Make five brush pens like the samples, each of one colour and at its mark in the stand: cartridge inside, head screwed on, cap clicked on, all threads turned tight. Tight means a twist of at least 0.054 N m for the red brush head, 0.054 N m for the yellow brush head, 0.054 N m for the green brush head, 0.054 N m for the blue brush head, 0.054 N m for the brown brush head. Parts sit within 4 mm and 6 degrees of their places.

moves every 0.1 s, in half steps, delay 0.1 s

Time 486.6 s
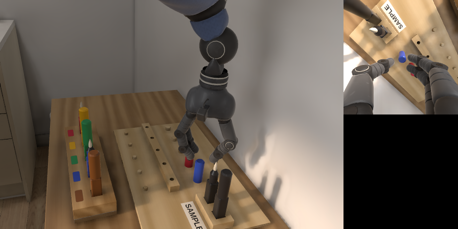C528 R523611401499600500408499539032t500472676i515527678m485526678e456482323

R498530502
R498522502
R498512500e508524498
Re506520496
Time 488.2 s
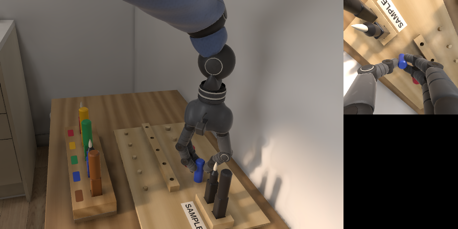C528 R523617401499600500408499539010t500484675i515516677m485517677e458486322

R472434498
R448416495i500487495
R424414491t500518492i500486495m500484494
R408426490i500485495m500483494e467448454
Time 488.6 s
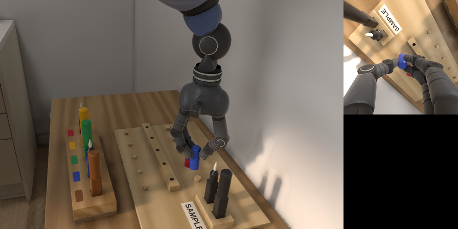C528 R516602400500600500408500539010t500484675i515516677m485517677e452476314

R400434490e465450456
R396440490498500502500
R392446489498502502500
R390450489
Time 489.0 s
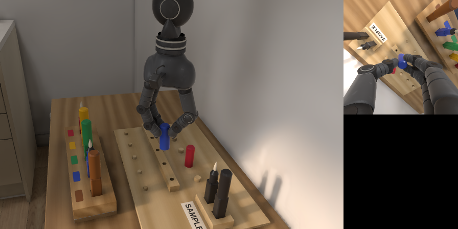C528 R497590397501600500408501539010t500484675i515515677m485517678e445467306

R391456487e467472454
R393462487e467474458
R400474492e474484464
R412488493e482492471
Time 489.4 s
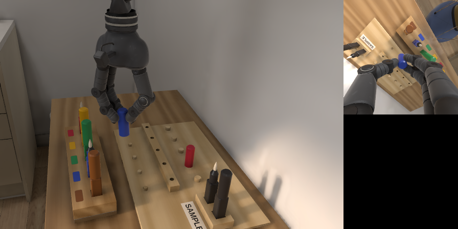C528 R471580393501600500408501540010t500484675i515515677m485517678e436459294

R436498496e491500479
R458506497e499506484
R478510501
R490508501
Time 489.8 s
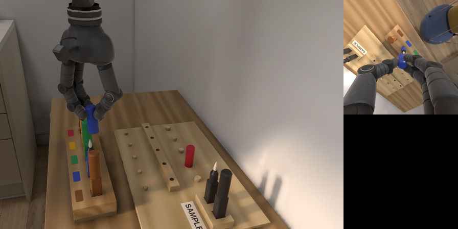C528 R459579392501600500408501540010t500484675i515515677m485517678e435459291

hold
hold
hold
hold
R498516502502500504500
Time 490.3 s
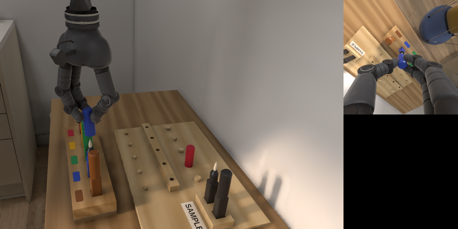C528 R458581392500600500408500540010t500484675i515515677m485517678e435459291

R496534502504500506500
R498546500
R498550500e520530501
R496546502e518526503
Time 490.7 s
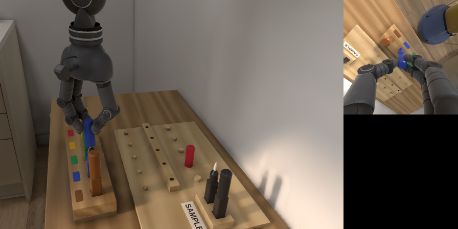C528 R458591392497600501408497540010t500484675i515515677m485517678e439466291

R496540504e516528501
R496534502e514526501
R498528502e512522499
R498522502e510518499
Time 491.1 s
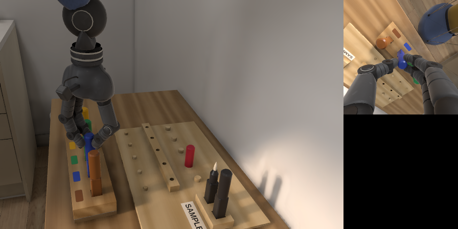C528 R458597392497600501408497540009t500484675i515515677m485517677e442470292

R498528500
R498526500
hold
hold
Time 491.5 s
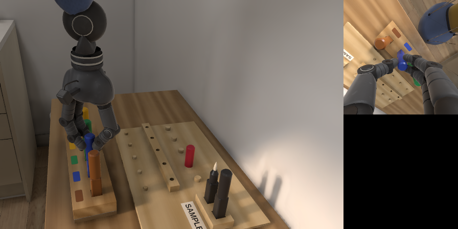C528 R458599392497600502408497540009t500484675i515514676m485516676e443471292

R498502500
R498488500
R498480502
R496474502
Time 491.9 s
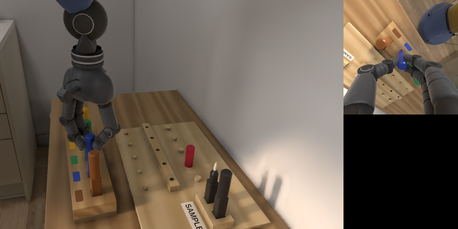C528 R458597392497600501408496540009t500483676i515514677m485516677e442470291

R496480502
hold
hold
R498498502
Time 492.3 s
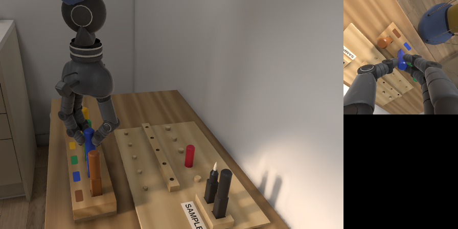C528 R458595392497600501408497540009t500483676i515514677m485516677e441469291

hold
hold
R498506502
R498516502
R498518502
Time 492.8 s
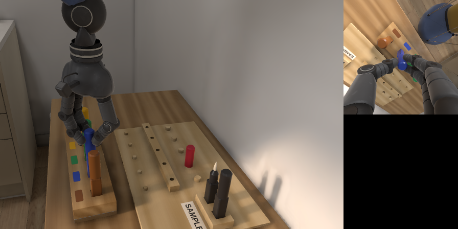C528 R458596392497600501408497540009t500483676i515514677m485516677e442470291

R498512502e504506502
R498506502
hold
hold
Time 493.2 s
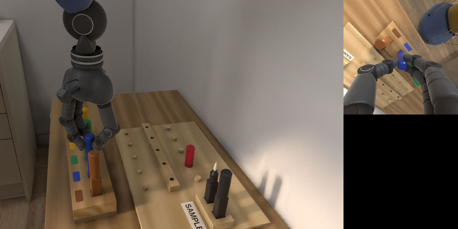C528 R458599392497600501408497540009t500483676i515514677m485516677e442470292

hold
Rt500510496i500493497m500492497
Rt500499500i500499500m500499500
Rt500499500i500502500m500501500
Rt500498500i500503500m500503500
Rt500497500i500505500m500504500
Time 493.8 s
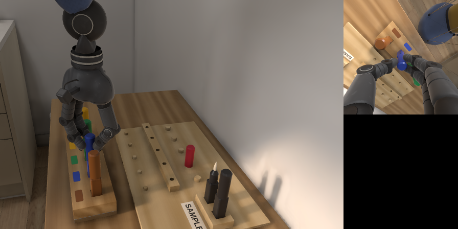C528 R458599392497600501408497540013t500481676i515515677m485517677e442471292

Rt500492500i500510500m500508500
Rt500491501i500511501m500509501
R498496502t500494501i500508501m500506501
hold
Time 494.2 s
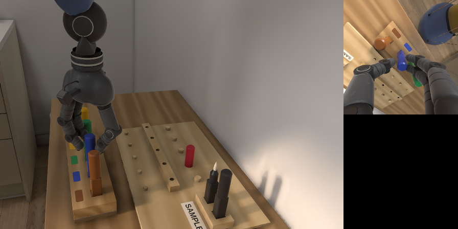C528 R458599392497600501408497540027t500474676i515524677m485524677e442471292

hold
hold
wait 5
R498486502
R498468502
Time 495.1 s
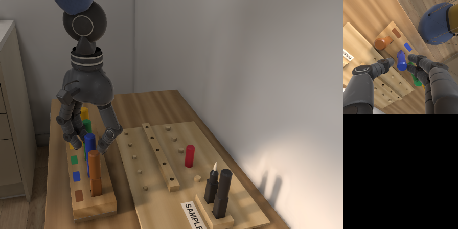C528 R458598392497600501408497540033t500472677i515527678m485527678e442470292

R502442504
R506412506e470456494
R533420516e479458511
R574466533e512488541
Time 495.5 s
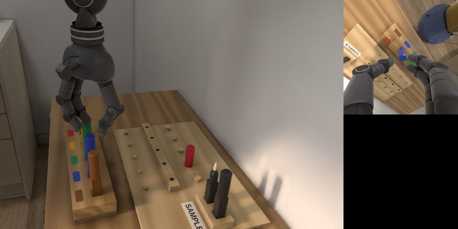C528 R461583393498600502408497540033t500472677i515527678m485527678e437462292

R603510544498500500500e536516562
R613530547e542526571
R609534545498498496500e540530571
R604538542e540534571
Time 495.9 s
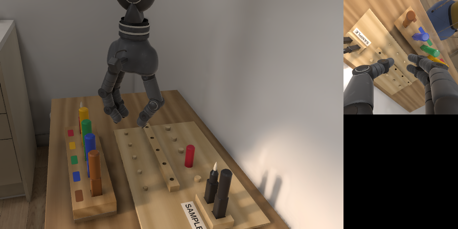C528 R485588403497600500408497540033t500472677i515527678m485527678e445466307

R602542542e540538573
R600548540e540544575
R592552540500500494500
R580552533
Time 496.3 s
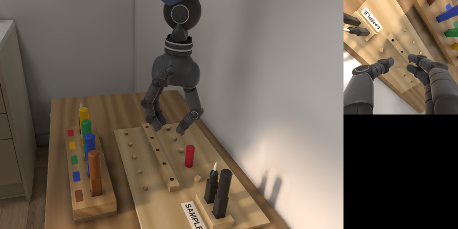C528 R507598412498600500408498539033t500472677i515527678m485527678e453474324

R561548526
R541542519498500496500
R521530509
R508518506
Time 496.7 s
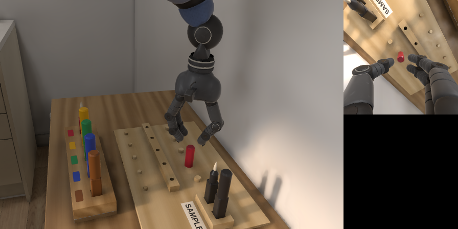C528 R517608416499600499408499539033t500472677i515527678m485527678e457481332

R502506502
hold
hold
hold
R498510502
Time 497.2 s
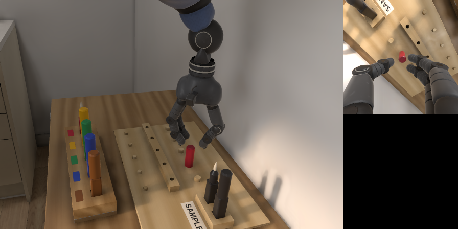C528 R518609416500600500408500539033t500472677i515527678m485527678e457482332

R498524502
R498532502
R498530502e508522504
R498522502e506516506
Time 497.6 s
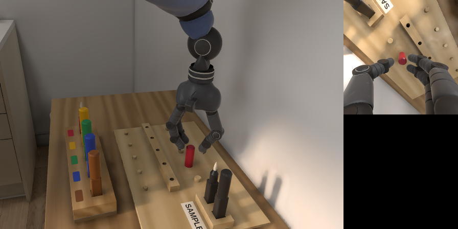C528 R518614416500600500408500539033t500472677i515527678m485527678e459486333

R498512502e504512502
hold
hold
R498498500
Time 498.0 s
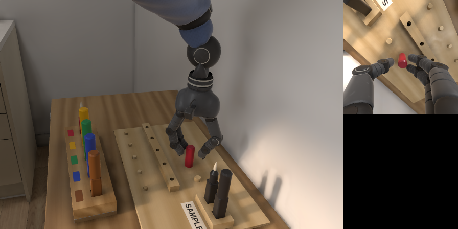C528 R518617416500600500408500539033t500472677i515527678m485527678e459487333

hold
Rt500505500i500496500m500496500
Rt500513500i500488500m500488500
Rt500513500m500488500
Rt500506500i500490500m500494500
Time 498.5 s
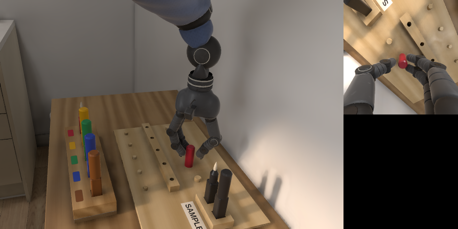C528 R518617416500600500408500539018t500480677i515521678m485520678e459487333

Ri500499500
Rt500509496i500495498m500493497
R498496502t500516493i500491496m500489495
R498480502t500513494i500492496m500491496
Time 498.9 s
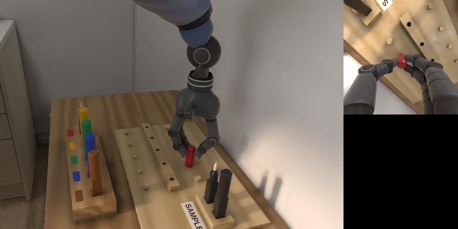C528 R518617416500600500408500539012t500483677i515517678m485517678e459487333

R494458504t500512495i500492497m500490497
R471434510i500491497
R445420517t500513495i500490497m500488496
R420422523t500515494i500489496m500487495e477450485
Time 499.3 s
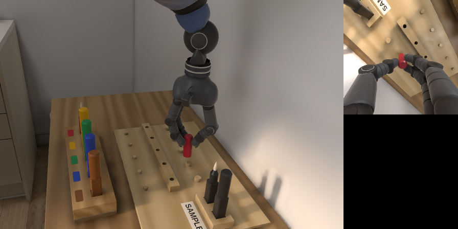C528 R512605418500600500408500539011t500484676i515517678m485518678e456479330

R406432530t500516493i500488495m500486494e477452489
R398442534t500517493i500487495m500485494e481462491
R396448534500502502500t500516493e482468493
R394452532e484470495
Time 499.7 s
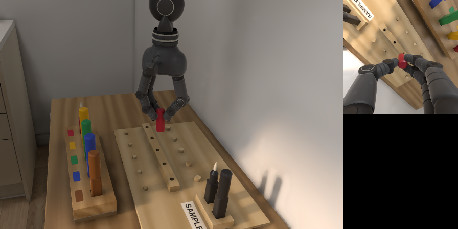C528 R491592424501600500408501540010t500484676i515516678m485517678e451469328

R392454531e486472501
R390458535e486474505
R390462535e487478509
R390466535e489480513
